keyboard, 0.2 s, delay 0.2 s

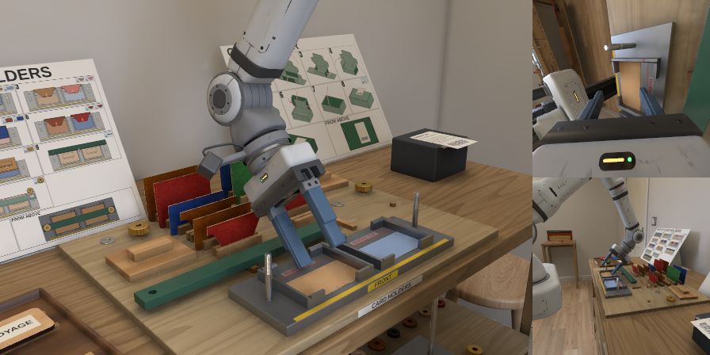R 57 301 596, 43 75 -51, -48 67 57, 65. Base. Camera 1191, -1 33 94, 100 2 0

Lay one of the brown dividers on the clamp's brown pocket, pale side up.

> a5 r16 w6 i1 j1 x40
